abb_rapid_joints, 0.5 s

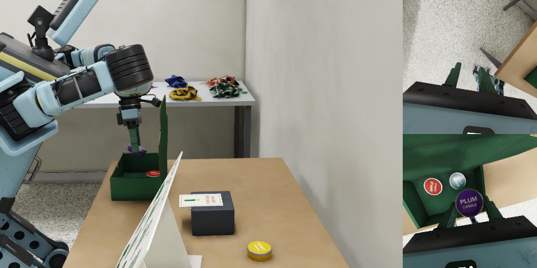R joints 147 35 -110 130 102 -86 103, 380 -172 151, 5 -22 -97, -25 -95 20, 58. L joints 141 69 -103 124 96 -89 53, 430 320 162, 7 0 -100, -1 -100 0, 40. Torso joints 361. Base. Camera 162 -1507 582, 30 91 -28, 95 -31 -1
T_ROB_R: MoveAbsJ [147.3,35.3,-110.2,129.8,101.9,-86.3,103.2], vmax, fine, tool0;
T_ROB_R: g_MoveTo 57.6;
T_ROB_L: MoveAbsJ [140.7,69.1,-102.6,123.9,96.4,-88.8,53.5], vmax, fine, tool0;
T_ROB_L: g_MoveTo 40.2;
Set_torso [361.4];
Set_base [0.0,0.0,0.0];

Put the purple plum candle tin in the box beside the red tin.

T_ROB_R: MoveAbsJ [140.5,16.0,-113.4,130.9,78.2,-78.0,133.4], vmax, fine, tool0;
T_ROB_R: g_MoveTo 47.9;
T_ROB_L: MoveAbsJ [140.7,69.0,-102.6,123.9,96.5,-88.8,53.5], vmax, fine, tool0;
